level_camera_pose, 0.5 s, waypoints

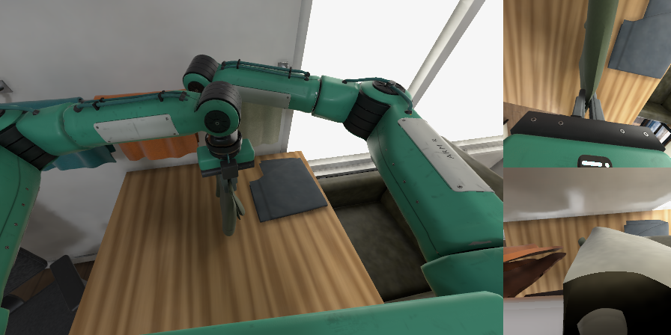R -120 375 504, -5 96 27, 96 -2 28, 11. L -54 376 299, 0 100 0, 96 0 28, 8. Base. Head -6 46. Camera 1446, 0 72 69, 100 0 0
R470594376495596527596498528011 L487594325500600500596500528008 B500500500 E500500

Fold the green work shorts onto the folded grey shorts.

R470594376495596527596498528006 L486594325500600500596500528004 B507491498
